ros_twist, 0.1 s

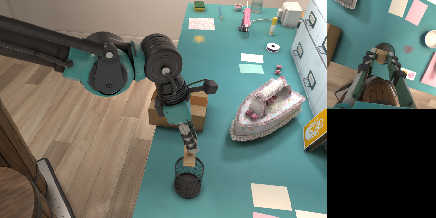R 472 569 195, 17 25 -95, 81 -59 -2, 28. Camera 782 265 708, -59 42 -69, 58 82 0

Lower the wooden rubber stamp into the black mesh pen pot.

twist: {linear: {x: 0.036, y: -0.022, z: -0.015}, angular: {x: 0.00, y: 0.00, z: 0.00}}
gripper: {position: 0.000}
